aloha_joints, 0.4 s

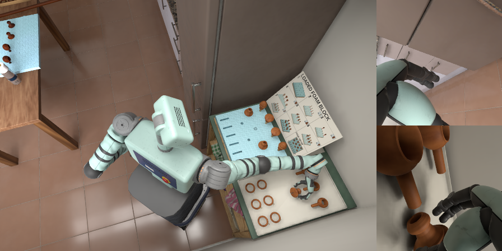R joints 47 30 69 45 -22 -136 107, 300 -631 868, -43 36 -83, -65 -76 1, 46, tips 13 10 104, 20 69 106, 5 69 105. L joints -57 17 0 109 6 0 -6, 83 384 692, 17 29 -94, -98 8 -16, 81, tips 13 10 103, 18 -89 104, 3 -90 105. Torso joints 286. Base. Camera -194 -298 2216, 33 26 -91, 56 -83 -3
[-0.998, 0.302, 0.001, 1.899, 0.104, -0.005, -0.101, 1.00, 0.013, 0.010, 0.103, 0.018, -0.089, 0.104, 0.003, -0.090, 0.105, 0.826, 0.530, 1.198, 0.788, -0.376, -2.382, 1.869, 0.58, 0.013, 0.010, 0.104, 0.020, 0.069, 0.106, 0.005, 0.069, 0.105, 0.286, 0.000, 0.000, 0.000]

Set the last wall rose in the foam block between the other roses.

[-0.998, 0.302, 0.001, 1.899, 0.104, -0.005, -0.101, 1.00, 0.013, 0.010, 0.103, 0.018, -0.089, 0.104, 0.003, -0.090, 0.105, 0.817, 0.533, 1.194, 0.760, -0.375, -2.350, 1.882, 0.58, 0.013, 0.009, 0.104, 0.020, 0.069, 0.106, 0.005, 0.069, 0.105, 0.286, 0.000, 0.000, 0.000]
